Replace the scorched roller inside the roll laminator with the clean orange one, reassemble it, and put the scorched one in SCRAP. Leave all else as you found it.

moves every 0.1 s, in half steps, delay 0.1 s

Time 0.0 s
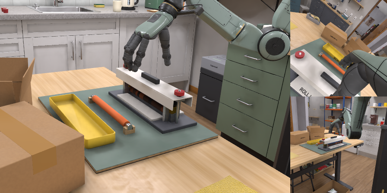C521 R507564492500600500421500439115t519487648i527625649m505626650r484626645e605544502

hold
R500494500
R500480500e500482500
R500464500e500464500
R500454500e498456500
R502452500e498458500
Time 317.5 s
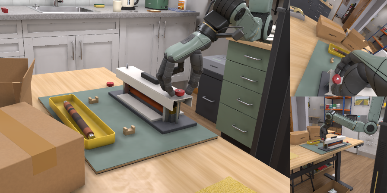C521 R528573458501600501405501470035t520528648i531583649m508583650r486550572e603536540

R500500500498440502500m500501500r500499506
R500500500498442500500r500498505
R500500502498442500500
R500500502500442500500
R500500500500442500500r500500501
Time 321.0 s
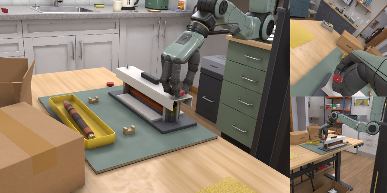C521 R528573458500600500417500444020t520537648i531576649m508577648r486551567e605536543

R498498500500560500500
R498498500502562500500
R498498500502566500500
R498498500502572500500
R498498500502576500500
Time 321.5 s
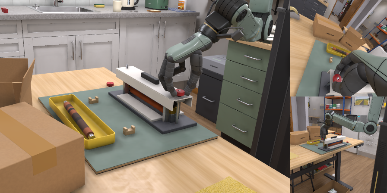C521 R528573458500600499400500503020t520537648i531576649m508576648r486551567e601535535

R498498500500578500500
R498498502500580500500
R498498502502568498500t501509498i499496499m500496499
R498498502502536498500t500502500i500499500m500499500
R497498504502498498500t500499500i500501500m500501500
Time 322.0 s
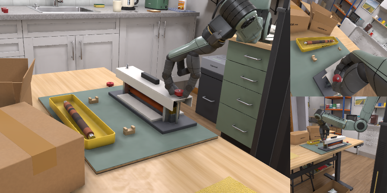C521 R528573458499600499420500560021t519536648i531576649m508577649r486551567e594532519

R499500504500456498500
R500500502500428498500t501500499i500502500m500502500
R502500502500420500500i500502500
R502500502500420500500t499498499i500504500m500504500
R500500502500424500500t498495500i500505500m500505500r500498505
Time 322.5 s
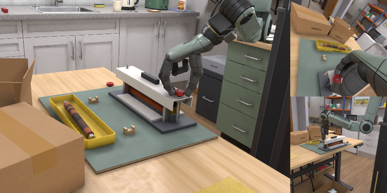C521 R528573458501600500400501504027t521533648i531579649m508579649r486551567e600535534

R500500500498428502500t498494501m500504501r500499506
R500500500498434502500t499496501i500503501r500499506
R500500500498438500500m500501501r500499507
R500500500500440500500i500501500r500499506
R500500502500440502500m500501500
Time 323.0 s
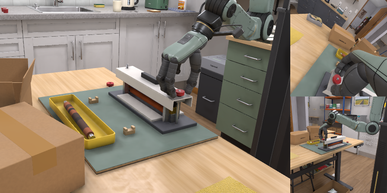C521 R528573458500600501417500445037t519528649i531584650m508584650r487549577e604536542

R502500502498442500500r500500502
R500500500498442500500
R500500500500442500500
R500500500500442500500
R498500500500438498500
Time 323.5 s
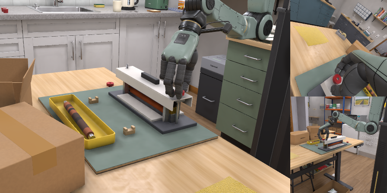C521 R528573458499600500459500409037t519528649i531584650m508584650r487549579e601536541

R498500500500432498500
R500500500500428500500
R500500500500424500500
R500500500500420498500t500504500i500497500m500497500
R500500500500420498500t500505500i500496500m500495500
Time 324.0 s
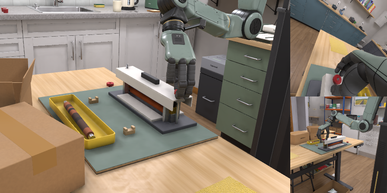C521 R528573458499600499529500404036t519528649i531583650m508584650r487549579e586533532

R498500500502420498500t500505500i500496500m500495500
R498500500502420498500t500505500i500496500m500495500
R500498500502438498500t500504500i500496500m500496500
R502498500502472498500t500504499i500499500m500498500
R502500500t501510497i499497499m500497498r500500497
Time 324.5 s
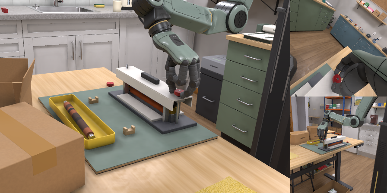C521 R528573458500600500577500436024t520534649i531578650m508577650r487549579e572527522

R502500502500500500500t501516495i499494498m499494497
Rt502517495i499493498r500500496
Rt502517495i499492498m500492497r500500497
R502498498502518500500r500500497
R502498498502552500500r500500497
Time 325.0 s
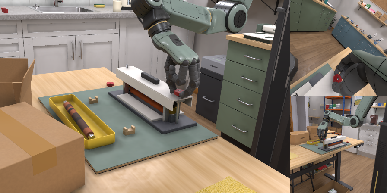C521 R528573458500600500573500432020t519536648i530576649m508575649r487549574e573528522

R502498500500574500500r500501497
R502498500500580500500m499493498r500501497
R502500500500582502500r500501497
R500500500500582502500
R500498500498580502500r500501497
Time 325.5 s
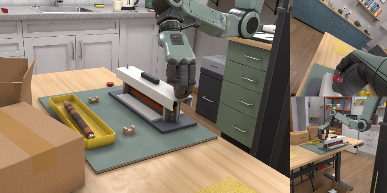C521 R528573458500600501508501400020t519536648i530576649m507575649r487550570e590534534

R500498500498574502500
R500498500500570502500
R500498500500566502500
R500498500500562502500
R500498500500560500500
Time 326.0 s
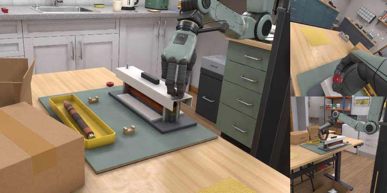C521 R528573458500600500445500416020t519537648i530576649m507575649r486551567e603536542

R500498500500558500500
R500498500500556502500
R500498500500558500500
R498498500500560500500
R498498500502560500500t501515496m500494498r500501500
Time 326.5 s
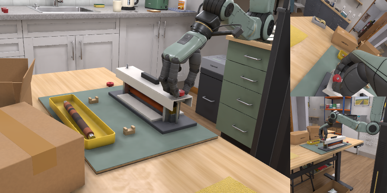C521 R528573458500600500407500464020t520537648i530576649m507575649r486551567e604536542

R500498500502564500500
R498500502500568500500t501514496i499493498
R498500502500572500500i499494498m500495498
R500498502500576498500t501513496
R498498502500580498500m500496498
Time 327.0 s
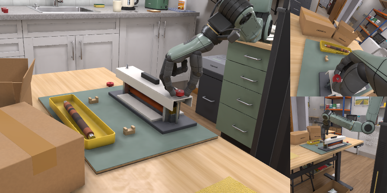C521 R528573458500600499403500524020t520536648i531576649m508575649r486552567e598534530

R498500502502580498500t500511497i499495498
R500498502502556498500t500506499i500498500m500499500
R500498502t500501500i500501500m500501500
R500498502500478500500t501500500m500501500
R500500502500442500500t501500500i500501500m500501500
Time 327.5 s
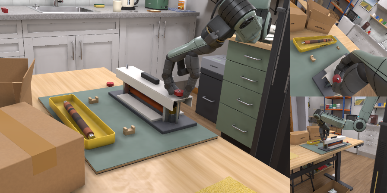C521 R528573458500600500416500554023t520534649i531577649m508576649r486552567e594532521

R500500502500424500500t500500499i500502500m500501500
R500500502500418500500t499499499i500503500m500502500
R500500500500420500500t499495499i500506500m500507500r500499502
R500500500498426500500t499495500r500498506
R500500500498432502500r500497508
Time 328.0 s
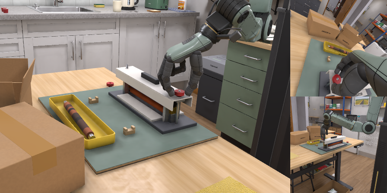C521 R528573458501600501401501485033t520530648i531582649m508582649r487551570e602535537

R500500502498436502500r500498508
R502500500498438500500i500501501r500499506
R500498500498440500500
R500498500498442500500r500500502
R500500500498442500500
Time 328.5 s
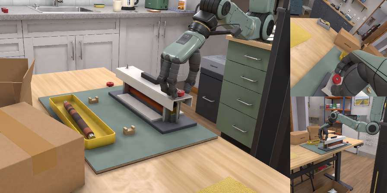C521 R528573458500600500426500432037t519528648i531584650m508584649r487548579e605536543

R500500500498442500500
R500500500500442500500
R498500500500440500500
R498500500500436500500
R500500500500432500500
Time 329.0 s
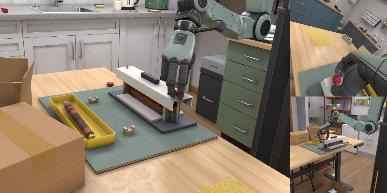C521 R528573458499600500476500403037t519528648i531584650m508584649r487548579e598535538

R500500500500426498500
R500500502500422498500i500497500
R498500500500420500500t500504501i500494500m501496501
R498500500502420500500i500494500
R500500500502420498500t500504500i500494499m500495500
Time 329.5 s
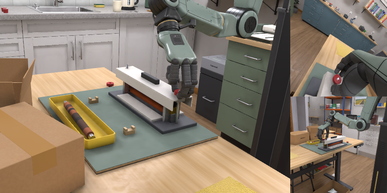C521 R528573458499600499555500417029t520531649i531578650m508580650r487548579e580531528

R502500500502424498500t500506500m500495500
R500498500502452498500t500503499m500498499
R500498500502482498500t500508498i499496499m500497498r500500498
Rt501513496i499492498m499495497r500500496
Rt501512497i499493498
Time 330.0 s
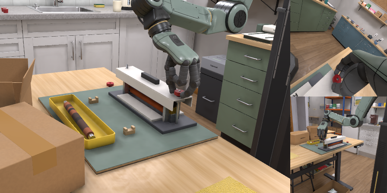C521 R528573458500600500577500437022t519535648i531576650m508576649r487548577e572527521

Ri499493498m500496499r500500496
Rr500500497
Rm500496499r500500497
Ri499493498r500501497
hold
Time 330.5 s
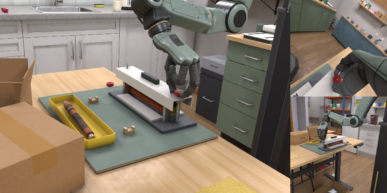C521 R528573458500600500577500436021t519535648i531575649m508575649r487549572e572527521

Rt502512497m500496499r500501497
hold
Rr500501497
R500498500500516500500
R500498500500548500500
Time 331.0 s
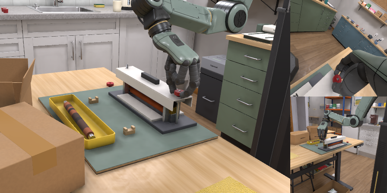C521 R528573458500600500574500433021t519535648i531575649m508575649r487550568e572527522

R502498500500572500500t501511498r500501499
R502498500500580502500
R502498500500580502500t502513496i499492498m500496498
R500500500500580502500m500495498
R500500500498578502500t503512497m500496499
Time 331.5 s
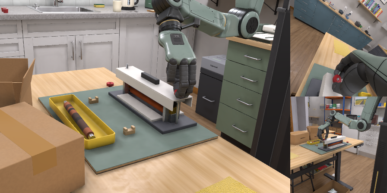C521 R528573458500600501510501400020t519535648i531575650m508575649r486551567e590534534

R500498500498576502500t502511497i498493498m500496499
R500498500500570500500
R500498500500564500500
R500498500500562502500i499493498
R500498502500560502500t502510498m500497499
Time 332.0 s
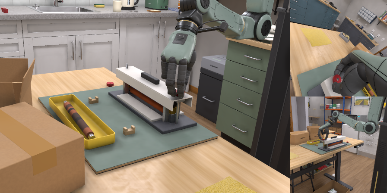C521 R528573458501600500446500416021t519535648i531575650m508575649r486551567e603536542

R500498502500558502500
R500498500502556500500i499494498
R500498500502558500500t502509498
R500498500500560500500t502508498
R500498502500560500500t502507498m500498499
